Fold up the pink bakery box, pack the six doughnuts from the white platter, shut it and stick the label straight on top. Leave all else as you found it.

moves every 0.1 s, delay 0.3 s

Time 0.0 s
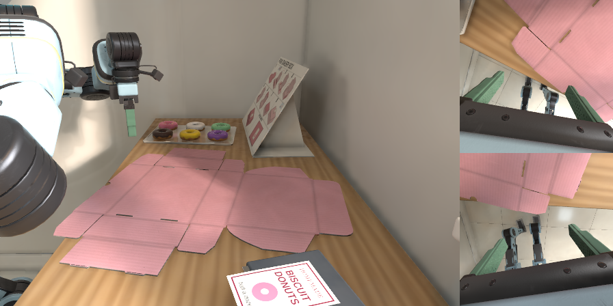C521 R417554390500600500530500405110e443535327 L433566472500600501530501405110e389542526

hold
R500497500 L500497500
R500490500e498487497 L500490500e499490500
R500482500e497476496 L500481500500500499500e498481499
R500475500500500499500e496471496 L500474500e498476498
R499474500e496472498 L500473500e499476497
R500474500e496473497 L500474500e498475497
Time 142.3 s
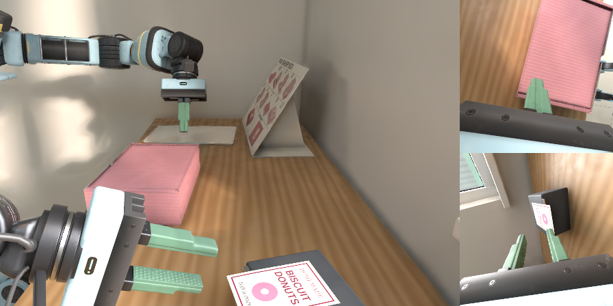C521 R495559323590537524464593490036e374521291 L471562453500590456400500501000e409518523

R507528502
R509527501500500500497
R513520503
R517511504
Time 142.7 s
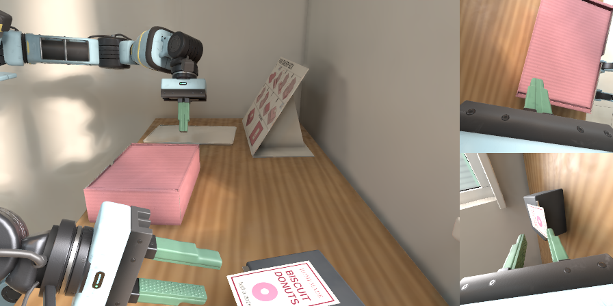C521 R497565323590537524464593490036e375523292 L471562453500590456400500501000e409518523

R519503505
R517499504
R510498502
R503499500
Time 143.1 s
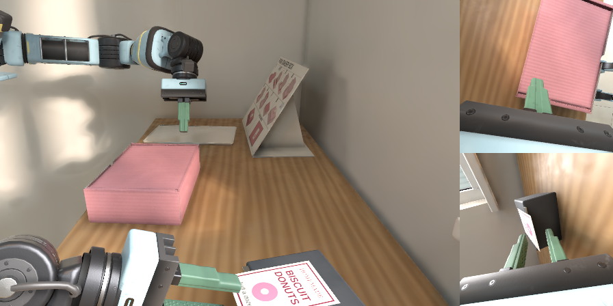C521 R503572324590537525464593490033e382526297 L471562453500590456400500501000e409518523

hold
R500500500500500500467
R500500500
hold
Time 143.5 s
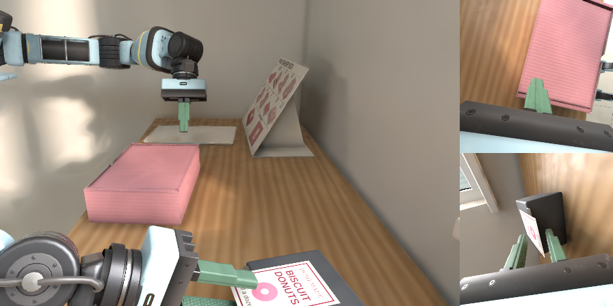C521 R507572325590537525464593490033e387524300 L471562453500590456400500501000e409518523

hold
hold
hold
hold
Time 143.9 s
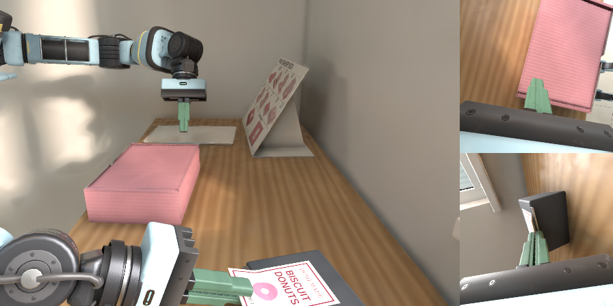C521 R507570325590536525465593491000e387523300 L471562453500590456400500501000e409518523

R495501499
R491496497
R488488497
R485481496
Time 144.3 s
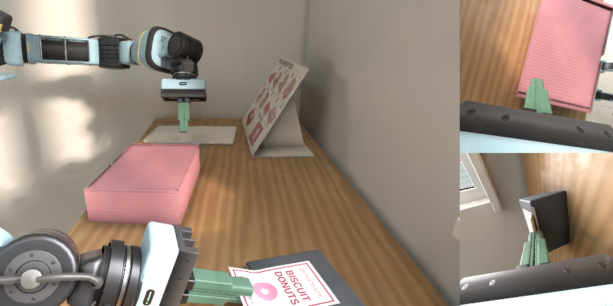C521 R507570325590536525466593491000e387524300 L471563453500590456400500501000e409518523

R489475498
R493474499
R495475499
R495478498
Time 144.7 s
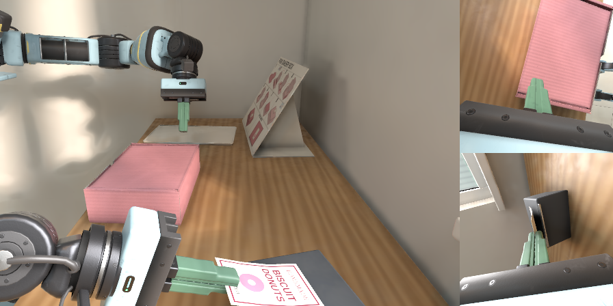C521 R503566324590537524464593490000e382522296 L471562453500590456400500501000e409518523

R496488499
hold
hold
hold
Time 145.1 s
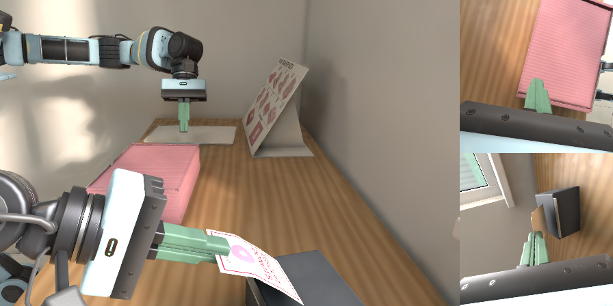C521 R500554323590537525464593491000e378515293 L471562453500590456400500501000e409518523

R493499508500501501500
R485498516500503501500
R478497522500505501500
R471495529500507501500
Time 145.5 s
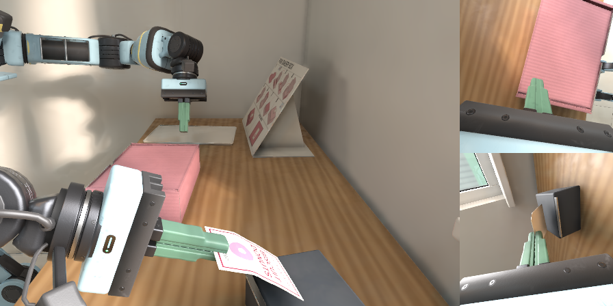C521 R500554323589537525464593491000e378515293 L471563453500590456400500501000e409518523

R465493536500508501500e488507495
R463492538500509501500e493504497
R463493538500509501500e500503500
R463494539500508501500
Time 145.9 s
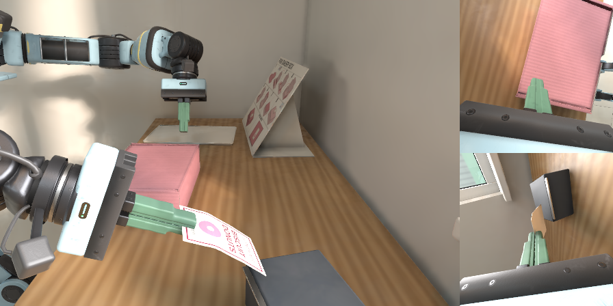C521 R489553335590539517461592494000e372522291 L471562453500590456400500501000e409518523

R464495541500507501500
R467497542500507501500e519517513
R472498543500506500500e524529521
R476501544499505499500e527540529
